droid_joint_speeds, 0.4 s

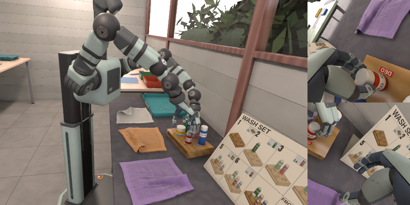R joints 149 16 17 106 14 -16 -26, 533 -175 218, -13 -4 -99, 94 32 -13, 49, tips 13 8 105, 20 70 105, 6 70 105, -8 34 55. L joints 116 -3 14 72 -26 -27 -52, 571 -8 101, -1 -1 -100, -26 96 0, 26, tips 14 -17 105, 21 -57 105, 5 -55 106, -9 -36 47. Torso joints 717. Base. Camera 586 -918 578, -22 91 -34, 96 27 8

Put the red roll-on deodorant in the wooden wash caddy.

[-0.03, -0.02, 0.00, -0.04, 0.00, -0.04, -0.01, 0.39, 0.000, 0.000, 0.000, 0.000, 0.000, 0.000, 0.000, 0.000, 0.000, 0.000, 0.000, 0.000, 0.34, 0.01, 0.03, 0.26, 0.10, 0.03, 0.21, 0.47, -0.001, 0.017, 0.000, -0.002, -0.022, 0.000, 0.000, -0.030, -0.002, 0.000, 0.002, 0.007, 0.000, 0.000, 0.000, 0.000]
